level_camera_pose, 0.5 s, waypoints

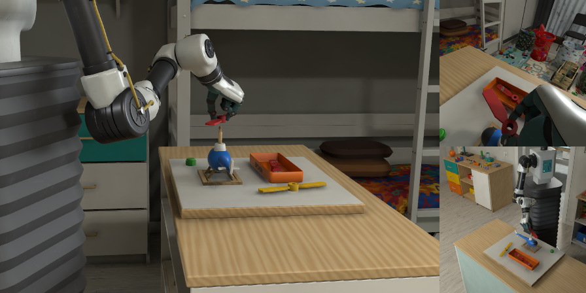R 5 229 1512, -17 89 42, 93 0 37, 10, tips 15 31 124, 15 66 125, 6 45 63, -10 43 56, -22 42 51. Base. Camera 419, 0 20 98, 100 -2 0
R501557628483589542593500537010t500500500i500500500m500500500r500500500l500500500 B500500500

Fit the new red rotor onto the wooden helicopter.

R501562628484589542593499538000t501514496i502487497r500499500l501500500
